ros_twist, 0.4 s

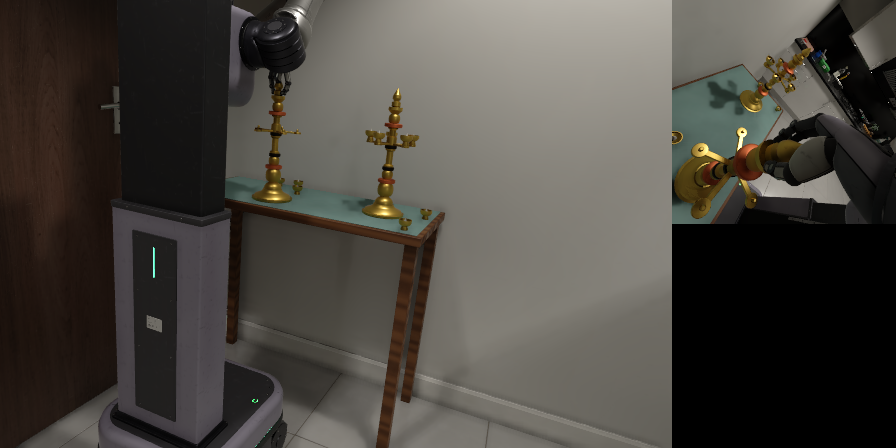R 401 29 1115, 0 0 -100, -6 -100 0, 23, tips 12 22 104, 21 57 105, 4 58 106, -9 36 47. Base. Camera -908 -721 1089, 90 35 -25, 38 -92 10

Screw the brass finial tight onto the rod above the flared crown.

twist: {linear: {x: 0.000, y: -0.001, z: 0.101}, angular: {x: 0.00, y: 0.00, z: 0.59}}
gripper: {position: 0.043}
thumb: {thumb_x: 0.000, thumb_y: -0.028, thumb_z: 0.000}
index: {index_x: 0.000, index_y: 0.026, index_z: 0.000}
middle: {middle_x: 0.001, middle_y: 0.023, middle_z: 0.001}
ring: {ring_x: 0.003, ring_y: -0.005, ring_z: 0.013}
cmd_vel: {linear: {x: 0.000, y: 0.000}, angular: {z: 0.000}}
